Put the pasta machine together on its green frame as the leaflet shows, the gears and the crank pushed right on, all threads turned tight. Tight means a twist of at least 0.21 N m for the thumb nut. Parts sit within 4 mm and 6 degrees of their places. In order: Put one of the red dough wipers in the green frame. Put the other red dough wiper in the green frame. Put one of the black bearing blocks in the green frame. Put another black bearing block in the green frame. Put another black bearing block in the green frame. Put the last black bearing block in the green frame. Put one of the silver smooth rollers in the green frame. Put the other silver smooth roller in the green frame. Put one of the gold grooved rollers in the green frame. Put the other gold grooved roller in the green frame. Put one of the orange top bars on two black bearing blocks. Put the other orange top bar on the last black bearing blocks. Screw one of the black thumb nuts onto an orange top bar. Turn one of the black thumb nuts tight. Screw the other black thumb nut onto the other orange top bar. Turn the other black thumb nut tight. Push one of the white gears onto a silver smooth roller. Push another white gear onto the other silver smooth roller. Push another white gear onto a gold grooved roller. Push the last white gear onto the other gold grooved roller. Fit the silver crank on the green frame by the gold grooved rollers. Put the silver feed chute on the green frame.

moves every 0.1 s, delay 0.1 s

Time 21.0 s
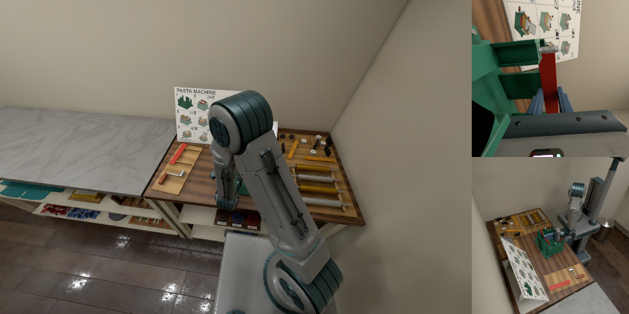C549 R510635370528503596500400504027e503545309

R501512501496500501500
R501512501495500501500
R501514501489500501500
R500515500485500502500
R500512500485500502500
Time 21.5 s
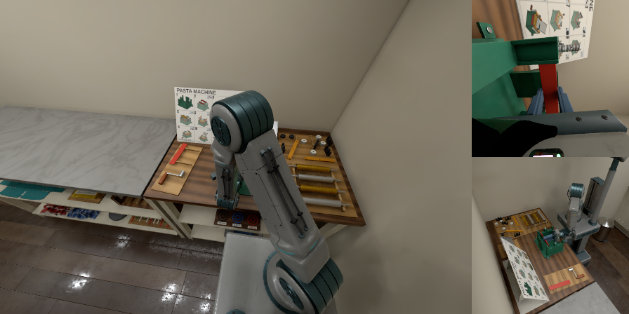C549 R510641370528514595501401514027e505545310

R500508501489500502500
R501504502494500501500
R501502503499500500500
R500502501507500499500
R500502499513500498500
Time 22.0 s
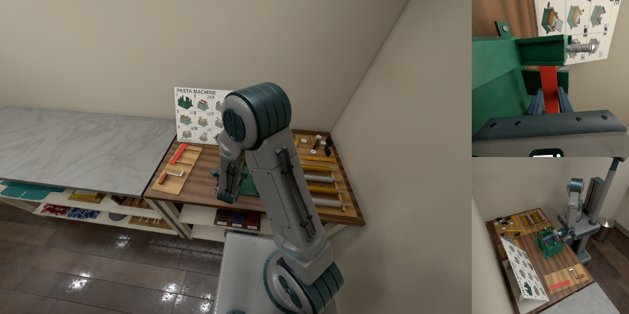C549 R510645371527530592504405530027e509541308

R499502499511500499500
hold
hold
hold
hold
